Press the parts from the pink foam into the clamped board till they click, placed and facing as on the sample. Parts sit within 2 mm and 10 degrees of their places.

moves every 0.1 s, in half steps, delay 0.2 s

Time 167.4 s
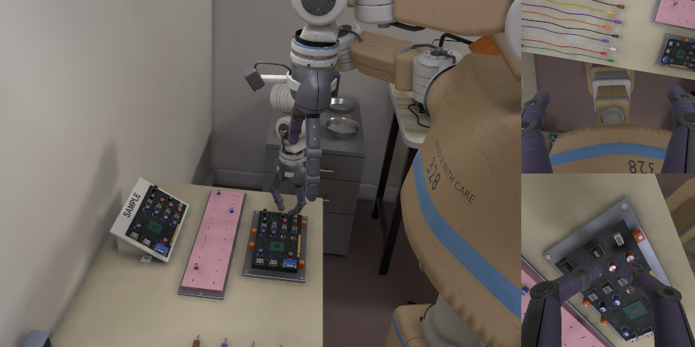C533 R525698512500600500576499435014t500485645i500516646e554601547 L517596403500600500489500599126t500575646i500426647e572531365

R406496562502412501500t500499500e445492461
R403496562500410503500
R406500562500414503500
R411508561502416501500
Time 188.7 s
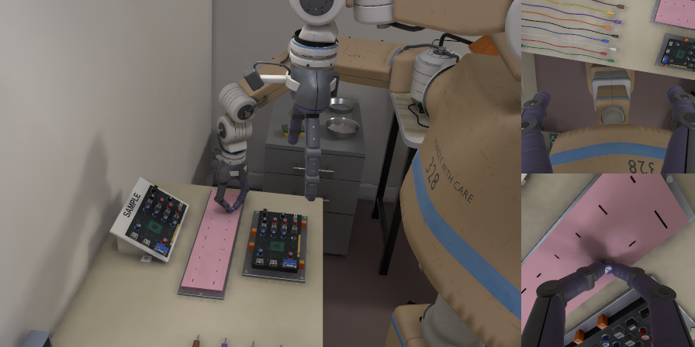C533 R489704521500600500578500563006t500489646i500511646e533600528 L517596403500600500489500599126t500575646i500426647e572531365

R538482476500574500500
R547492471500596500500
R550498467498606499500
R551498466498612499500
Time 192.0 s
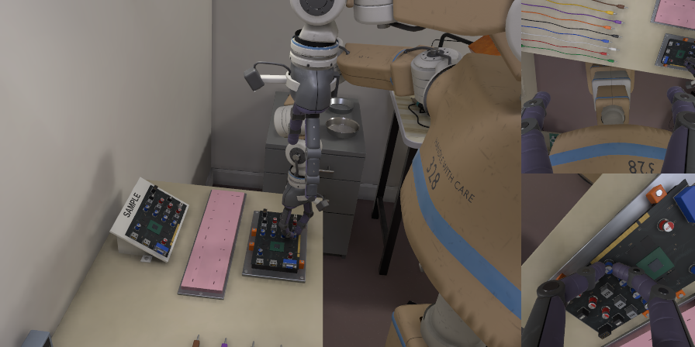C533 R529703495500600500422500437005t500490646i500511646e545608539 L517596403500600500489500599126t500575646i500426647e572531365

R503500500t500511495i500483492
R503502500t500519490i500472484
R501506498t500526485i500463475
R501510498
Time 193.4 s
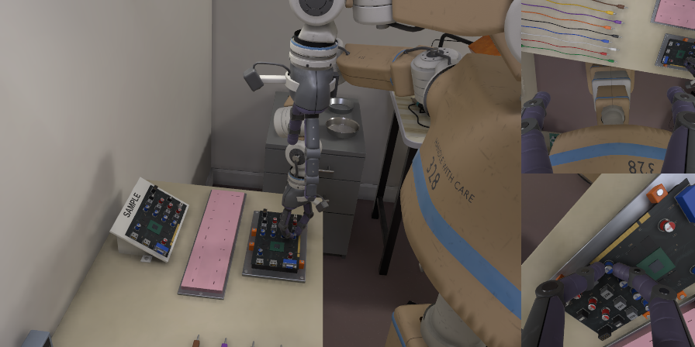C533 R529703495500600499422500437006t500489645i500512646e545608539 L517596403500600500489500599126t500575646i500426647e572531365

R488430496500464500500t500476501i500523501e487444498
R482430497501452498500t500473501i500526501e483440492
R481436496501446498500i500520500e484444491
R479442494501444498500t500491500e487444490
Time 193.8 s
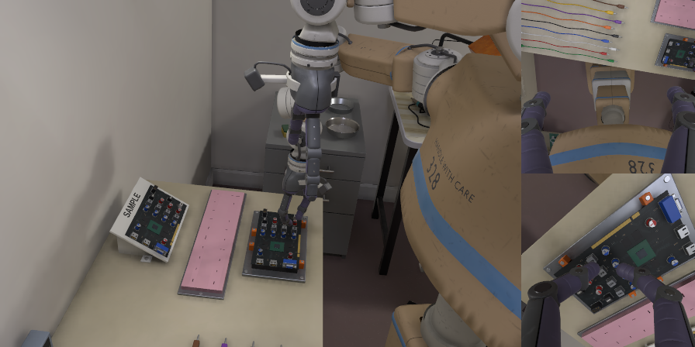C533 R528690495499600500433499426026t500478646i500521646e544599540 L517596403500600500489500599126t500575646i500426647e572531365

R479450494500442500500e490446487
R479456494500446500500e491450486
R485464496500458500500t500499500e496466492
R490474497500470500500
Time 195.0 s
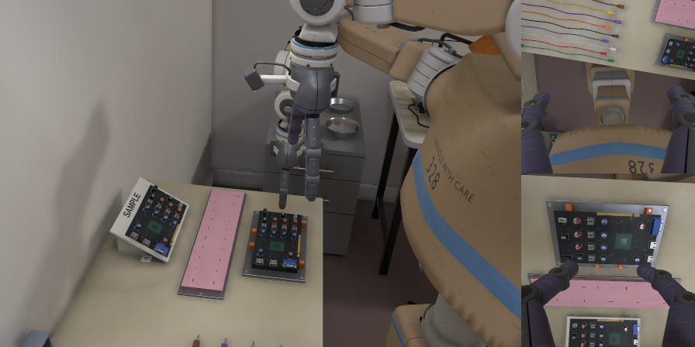C533 R520673494500600500490500401065t500458646i500540646e542583537 L517596403500600500489500599126t500575646i500426647e572531365

hold
hold
hold
hold
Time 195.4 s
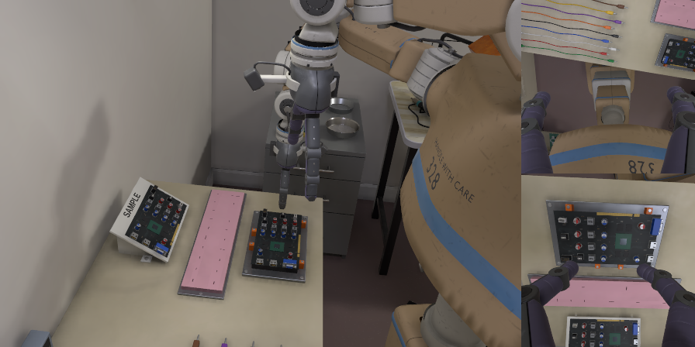C533 R520673494500600500490500401065t500458646i500540646e541583537 L517596403500600500489500599126t500575646i500426647e572531365

done
